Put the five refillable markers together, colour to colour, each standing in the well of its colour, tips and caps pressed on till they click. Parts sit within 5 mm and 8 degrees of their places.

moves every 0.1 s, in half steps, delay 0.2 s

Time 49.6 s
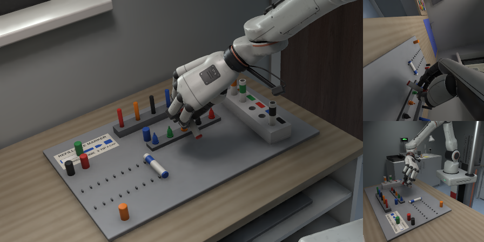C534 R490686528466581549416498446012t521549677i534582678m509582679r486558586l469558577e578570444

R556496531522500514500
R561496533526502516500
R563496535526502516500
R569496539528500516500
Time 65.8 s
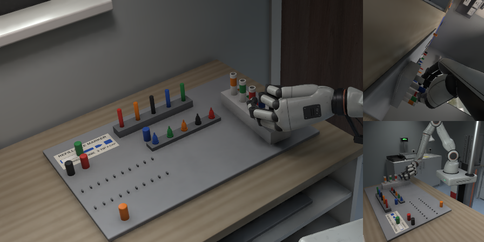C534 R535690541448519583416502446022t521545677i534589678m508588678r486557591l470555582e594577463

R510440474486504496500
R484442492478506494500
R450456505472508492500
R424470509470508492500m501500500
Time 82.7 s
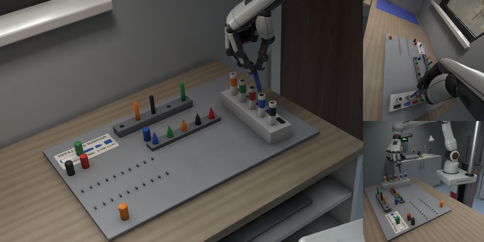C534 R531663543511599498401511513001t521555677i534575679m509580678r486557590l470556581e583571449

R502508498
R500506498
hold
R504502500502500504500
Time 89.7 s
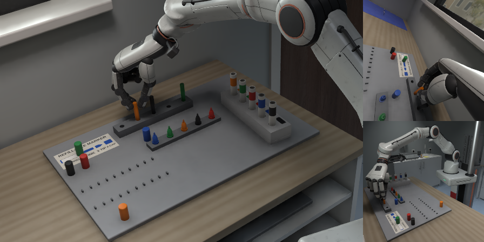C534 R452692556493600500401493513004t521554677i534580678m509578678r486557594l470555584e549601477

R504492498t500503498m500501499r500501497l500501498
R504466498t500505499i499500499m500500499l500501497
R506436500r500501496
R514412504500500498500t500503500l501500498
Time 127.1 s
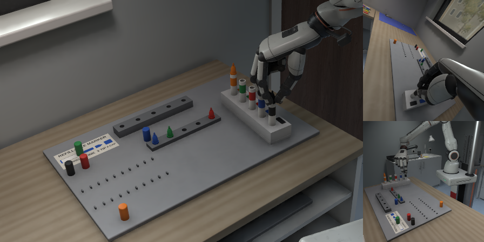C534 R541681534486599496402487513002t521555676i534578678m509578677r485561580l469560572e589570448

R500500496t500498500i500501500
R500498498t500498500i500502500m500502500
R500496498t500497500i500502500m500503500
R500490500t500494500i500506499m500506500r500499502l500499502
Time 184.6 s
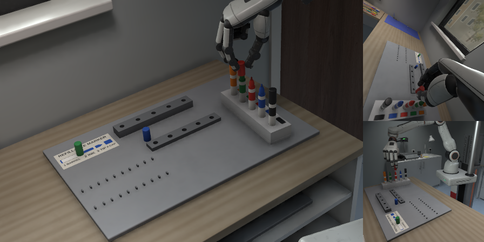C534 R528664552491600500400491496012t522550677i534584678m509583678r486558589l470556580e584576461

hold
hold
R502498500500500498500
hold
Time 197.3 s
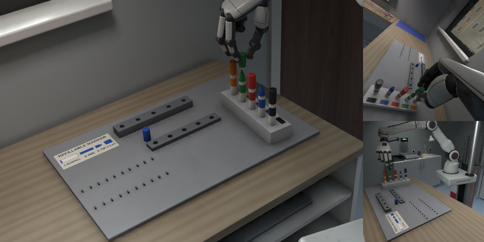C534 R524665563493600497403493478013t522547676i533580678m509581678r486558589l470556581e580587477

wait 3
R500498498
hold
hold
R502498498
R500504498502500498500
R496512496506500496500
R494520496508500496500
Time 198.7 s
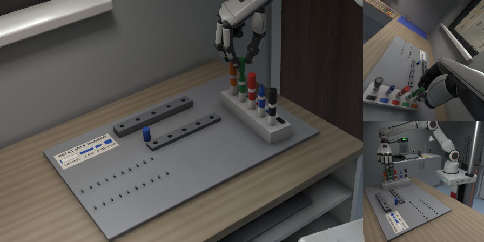C534 R523670563496600501402496478013t522547676i533580678m509581678r486558589l470556581e579586476

R502518498
R502512498
hold
hold
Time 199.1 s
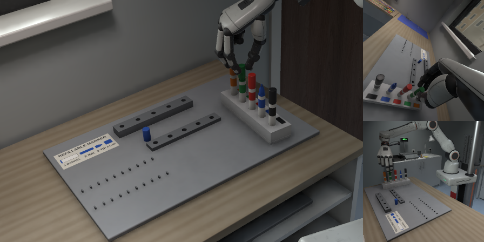C534 R523674563496600501403496478013t522547676i533580678m509581678r486558589l470556581e579587476

hold
R500500498t500505499m500498499
R500502498t501513497i499495499m499494497r499500498l501501499
R500506498t502522493i498490497m499489495r499501496l501501497
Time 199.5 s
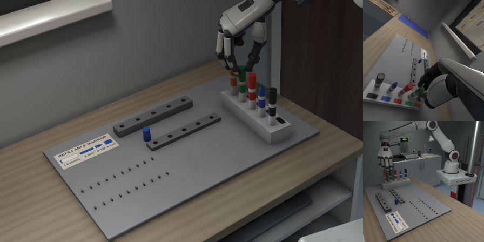C534 R523675563496600501403496478012t522547676i533580678m509580678r486558589l470556580e579587476

R502510498t502526491i498488496m499487494l501501497
R502514498i498488495r500501496l500501497
R502516498i498487495m499486493r500501496l500501497
R502518498r500501496l500501497
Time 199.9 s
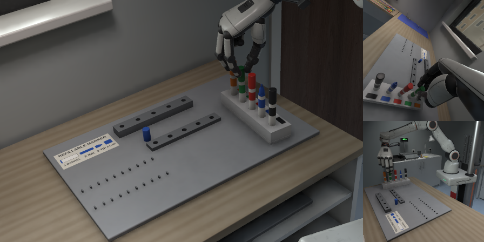C534 R523675563496600502402496478007t522550676i534579677m508580677r486559584l469558576e579587476

R502520498i497489496r500501496l500501497
hold
R504516496498498498500t501525491r500502498l500501498
R504508496t502525491i497488496m500488495
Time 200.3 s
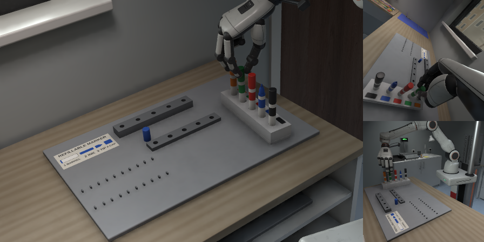C534 R523676563496600502402496478007t522550676i534578677m508579677r486560580l469559573e579587477

R502498496
R502490498
R502484498
R502486498
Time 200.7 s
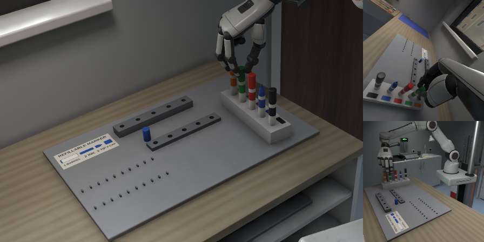C534 R523675563496600501403497478007t522550676i533578678m508579677r486561579l468560572e578587477

hold
hold
R502504498t501519494i498491497m500491496
R502510498t500506498i499497499m500497499
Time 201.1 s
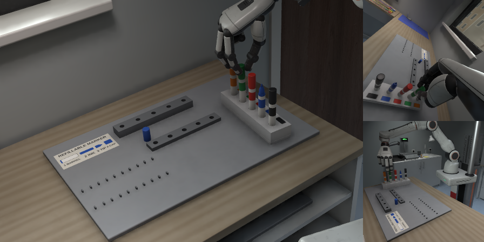C534 R523674563496600501403497478007t522550676i533578678m508579677r486561579l468560572e579587476

R502510498t500499500i500501500m500501500
Rt500499500i500501500m500501500
Rt500499500i500502500m500502500
Rt500498500i500502500m500502500
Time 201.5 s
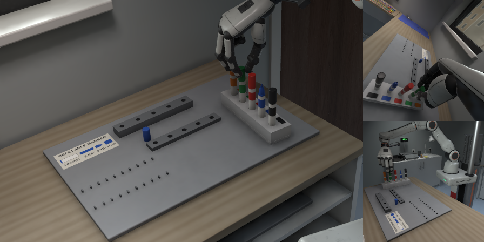C534 R524675563496600501403497477012t522548676i534580678m508581678r486561579l468560572e578587477

R500498498t500495500i500507500m500507500r500499502l500499502
R500490498t500493500i500511500m501510500r500500505
R500462498t500496500i500508500m501507500r500498505l501497507
R492440496t499499500r500497509l502496506
R464456485l501498507
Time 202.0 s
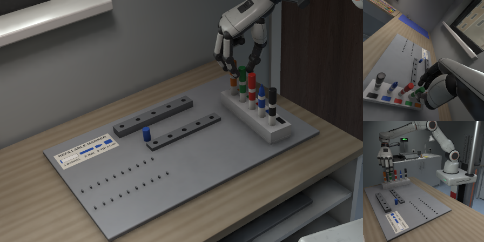C534 R523674563497600501403497478026t522542676i534589678m508590677r486561583l468559574e579587476

R434492473r499501505l501500505
R409516465498500502500r500500503
R401524461r500500502l501500502
R399528460
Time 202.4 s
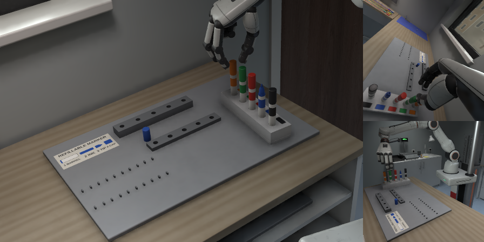C534 R513668559497600501403497478028t521542676i534591678m509591677r486559591l470556583e574586474

R399528460500500502500r500499501l500500501
R401528461498500504500r500499501
R401528461
R403528463
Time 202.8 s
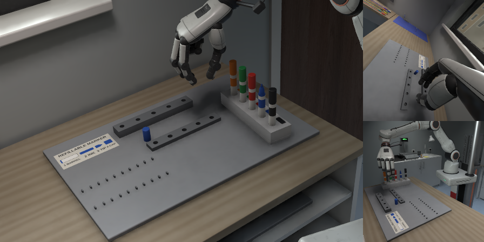C534 R488675550496600499403496478028t521542676i534591678m509591677r486557593l470556584e566588473

R403532461500500504500
R405544463
R418556469500500504500
R444562479
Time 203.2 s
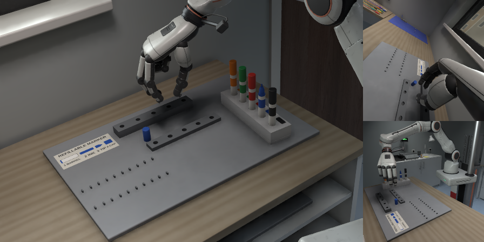C534 R469681543495600498403495478028t521542676i534591678m509591677r486557594l470556584e556592473

R470560488500502504500
R490536494
R500512498
hold
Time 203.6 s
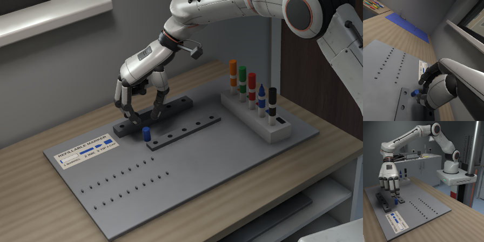C534 R458694539495600497403494478028t521542676i534591678m509591677r486557594l470556584e551598475

hold
hold
hold
R504508500
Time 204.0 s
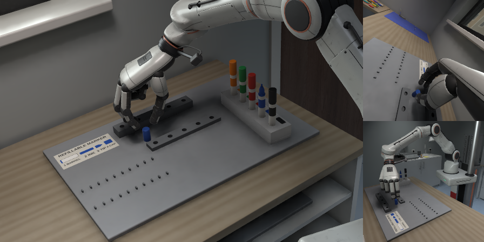C534 R458695540494600498403493478028t521542676i534591678m509591677r486557594l470556584e551597475

R506520500
R506526500
R504524498t500502500i500497500m500498500
R502518498t500504500i500495500m500496500
R502512498i500495500
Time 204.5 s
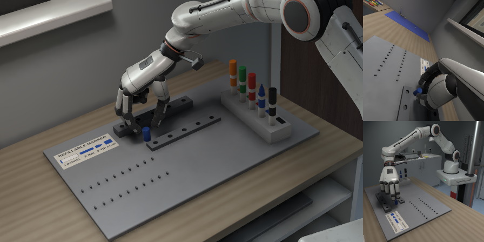C534 R458699540494600498403493478028t521542676i534591678m509591677r486557594l470556584e550599476

Rt500504500i500495500m500496500
R502500498t500503500i500495500m500496500
Rt500503501i500494500m500496501
Rt500503500i500494499m500496500
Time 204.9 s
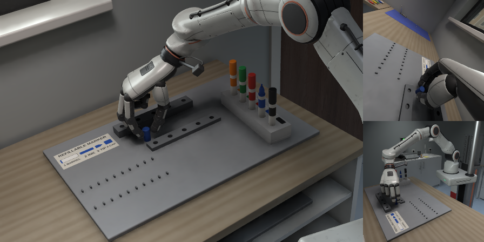C534 R458702540494600498403493478017t521547676i534584678m509586678r486557594l470556584e550599476

Rt500499500i500499500m500495500
Rm500495500
R504492500t500505499i499498499m500500499
R504468500r500500498l501500498
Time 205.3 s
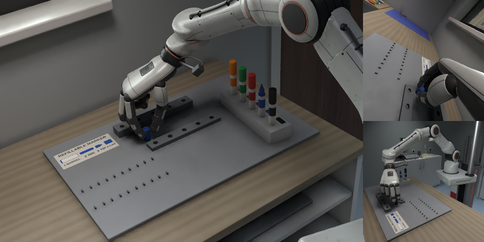C534 R458702540494600498403493478013t521546677i534580678m509581678r486557594l470556584e550599476

R508438500r500501496l501500497
R524416500m500499500
R546412499l500501498
R568424501
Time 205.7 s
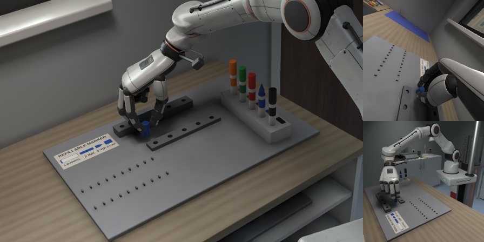C534 R460691540493600498403493478012t521548677i534580678m509583678r486558590l470556582e553595474

R584442503
R596456505
R600466504
R602472504
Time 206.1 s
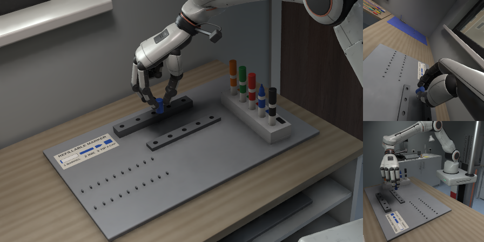C534 R474678540493600499403493479012t521548677i534580678m509582678r486558590l470557581e563585468

R606474504
R604474504
R604476504
R604476504
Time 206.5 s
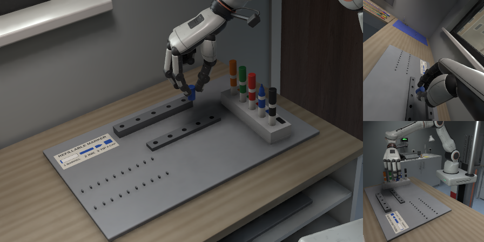C534 R496672541492600499403492479012t521548677i534580678m509582678r486558590l470557581e573579463

R602476504
R604476504
R602480504t502503499r500500499
R588490503
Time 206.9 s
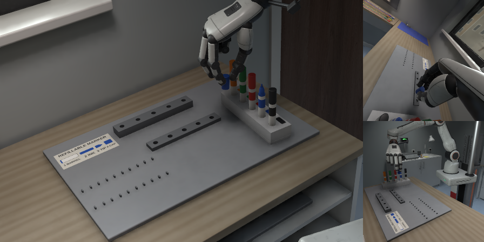C534 R520666543492600499403492479012t521548677i534580678m509582678r486558590l470557581e581576460

R568500503
R538502501
R514500498
hold
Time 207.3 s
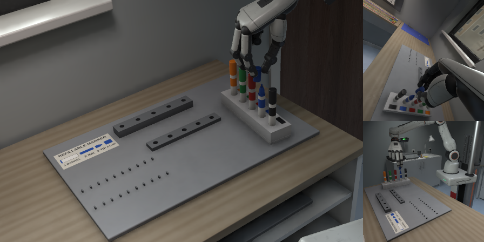C534 R535665543492600498403492479012t522548677i534580678m509582678r486558589l470557581e585575459

hold
R498508498502500494500
R494518496504500490500
R494522496502498492500
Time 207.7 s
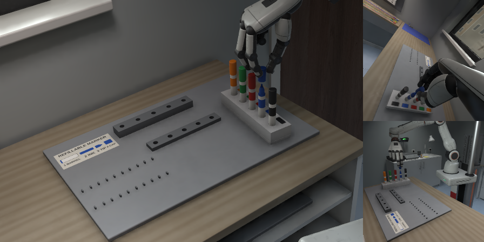C534 R535666543494600498403494478012t522548677i534580678m509582678r486558589l470557581e585575459

R500522498
R502522498
R502520498
R502518498
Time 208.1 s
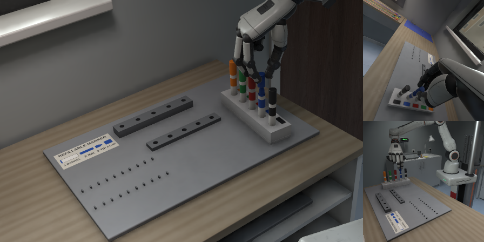C534 R534670543498600499403498477012t522548677i534580678m509582678r486558589l470557581e584575460

R502514498
R502508498
hold
hold
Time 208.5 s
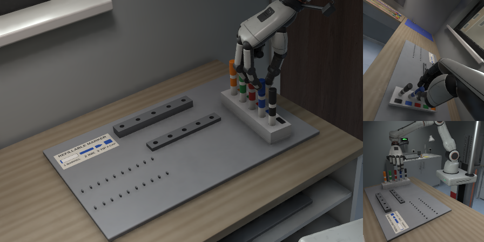C534 R534674543498600499403498477012t522548677i534580678m509582678r486558589l470557581e584576461

hold
Rt500510498i499495499m500496498
R502502498t501519494i498491497m500492496r500501498l500500498
R502506498t502527490i497486495m499488494r500500496l500501497
R502510498t503527490m499488494r500501496l501501497
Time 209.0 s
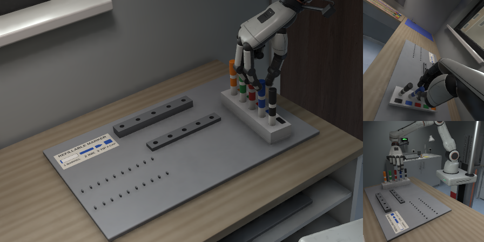C534 R534674543498600499403498477010t521549677i534580678m509581678r486558589l470557580e584576461

R502514498i497486495r499501496l501501497
R502518498t503525491r499501496l500501497
R502520498r499501496l500501497
R502520498
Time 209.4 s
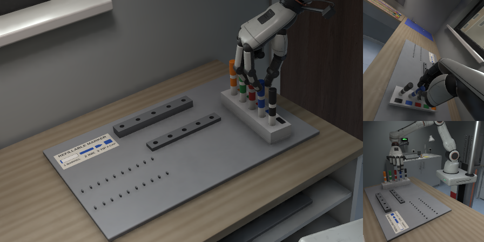C534 R534675543498600499403498478008t521551676i534580678m508581677r486559584l470558576e584576461

Rt503526491r500502498l500501498
hold
R502510496
R500502496
R500494498
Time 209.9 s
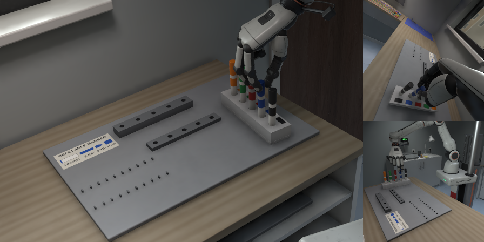C534 R534676543498600499403498478008t521551676i534579678m508581677r486561580l469560573e584576461

R500488498
R502488498
R502492498t502519494i498489496m500491496r500501499l501500499
Rt502517494
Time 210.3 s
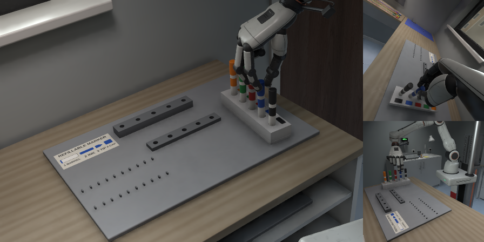C534 R534674543498600499403498477008t521552676i534580678m508581677r486561580l469560573e584576460

hold
Rt502513496i498492497m500493497
R500504498t501505499i499498499m500498499
R502508498t500499500i500501500m500501500l500500501
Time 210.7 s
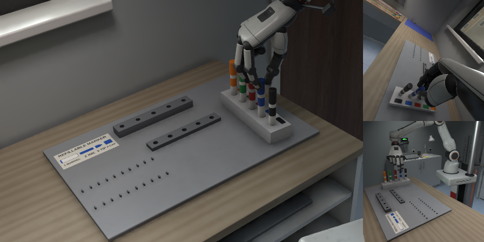C534 R534674543498600499403498477008t521551676i534580678m508581677r486562579l469560572e584576460

R502508498i500501500m500501500
Rt500499500i500502500m500502500
Rt500498500i500502500m500502500
Rt500495500i500507500m500506500r500499502l501499501
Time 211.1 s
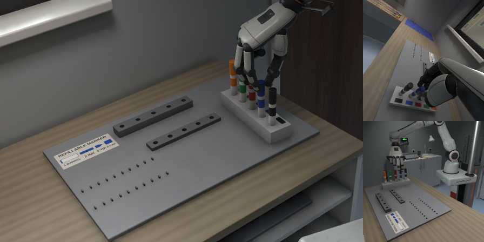C534 R534675543498600499403498478012t521549676i534582678m508583677r486562579l468560573e584576461

R502496498t500492500i499509500m500508500r500500505l500499502
R502490498t501495500m500505500r500498506l501498504
R500464498i500503499r500497509l501497508
R500438498r500497507l501499505
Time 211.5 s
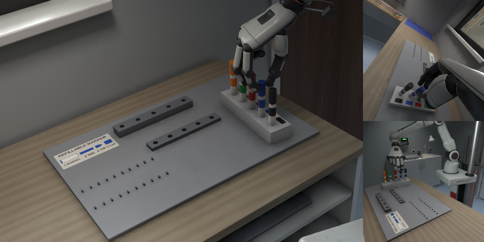C534 R534675543498600499403498477026t521543676i534590678m508590677r486561583l468559574e584576461

R504418492i500499500m501500500r500498505l500500504
R510412484t500497500i500503500m501504500r500500503l500500502
R516416470t500491500i500509500m500509500r500500503l500500502
R519426456t500487500i500513500m500513500l501500502
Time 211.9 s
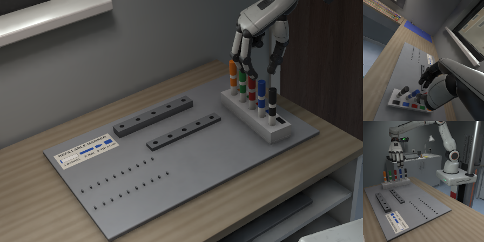C534 R535661542498600499403498477028t521542676i534591678m509591677r486557592l469557581e585573455

R521446454
R519468460l501499501
R514486476l500499501
hold
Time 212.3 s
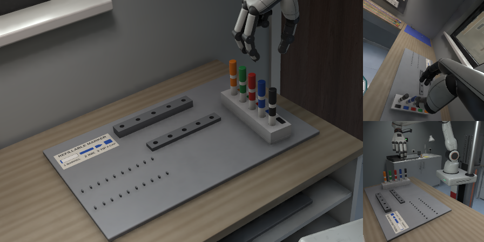C534 R538647534498600500403498477054t521529676i534604678m509604678r486558594l470557583e587569444

hold
hold
hold
hold
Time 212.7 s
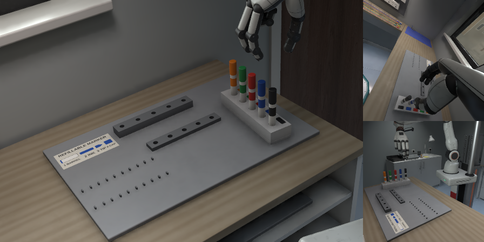C534 R539646532498600499403498477055t521528676i534604678m509605678r486557594l469556584e587569444

hold
hold
hold
hold
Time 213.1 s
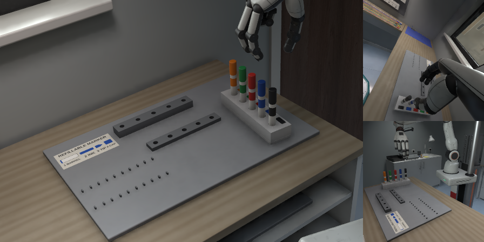C534 R539646532498600499403498477055t521528676i534604678m509605678r486557594l469556584e587569444

hold
hold
hold
hold
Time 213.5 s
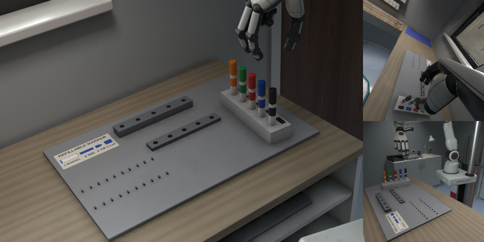C534 R539646532498600499403498477055t521528676i534604678m509605678r486557594l469556584e587569444

done
